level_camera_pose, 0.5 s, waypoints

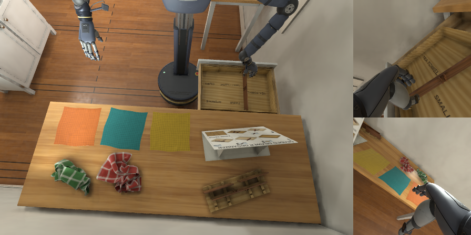R -398 704 602, 0 100 0, -4 0 -100, 96, tips 15 -12 123, 21 106 124, 4 106 125, -13 107 122, -28 104 102. L 561 1081 689, 0 100 0, -100 0 8, 30, tips 15 -24 124, 21 -69 125, 4 -69 125, -13 -70 122, -27 -71 109. Base. Camera 1202, 1 95 30, 100 -1 0
R400676401500600500496500400096t500500500i500500500m500500500r500500500l500500500 L640770422500600500400500508030t500500500i500500500m500500500r500500500l500500500 B500500500

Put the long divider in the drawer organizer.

R400676400500600500496500400096 L641770433500600500400500506030
